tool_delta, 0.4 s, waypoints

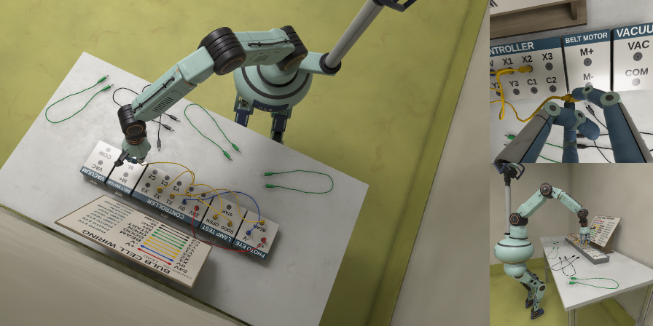R -220 1405 441, -3 98 -20, -48 16 86, 18, tips 0 28 99, 12 3 142, -11 3 142. Base. Camera 1531, 11 95 30, 99 -11 0

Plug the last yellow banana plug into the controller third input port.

R487501497533502515486t500500500i486497493m514498493 B500500500
